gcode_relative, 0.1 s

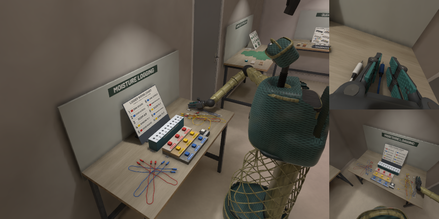R 783 -444 30, 92 -13 -37, -14 -99 0, 24. Base. Camera 211 1427 1166, 36 -77 -52, -92 -40 -5

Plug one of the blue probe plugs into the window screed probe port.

G91 G1 X0.0 Y0.0 Z0.0 A-0.1 B-0.2 C0.0 S24.0
